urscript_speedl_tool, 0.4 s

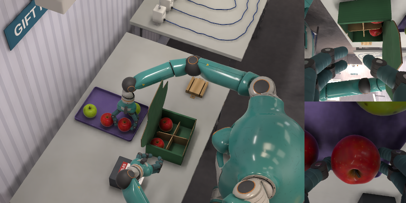R -74 1721 1136, -11 95 -29, 99 7 -14, 61, tips 0 -39 145, 12 40 147, -12 39 147. L 60 1537 852, 45 57 68, -83 -1 56, 22, tips 0 20 145, 12 -19 147, -12 -19 147. Base. Camera 1763, 3 80 60, 100 -4 0

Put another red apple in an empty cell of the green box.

speedl(in_tool([0.000, 0.000, 0.000, 0.00, 0.00, 0.00]), a=5) # right
rq_move(167) # right
set_thumb([0.000, 0.020, -0.003]) # right
set_index([0.000, -0.021, -0.003]) # right
set_middle([0.000, -0.016, -0.003]) # right
speedl(in_tool([0.000, 0.000, 0.000, 0.00, 0.00, 0.00]), a=5) # left
rq_move(209) # left
set_thumb([0.000, 0.000, 0.000]) # left
set_index([0.000, 0.000, 0.000]) # left
set_middle([0.000, 0.000, 0.000]) # left
set_base([0.000, 0.000, 0.000])
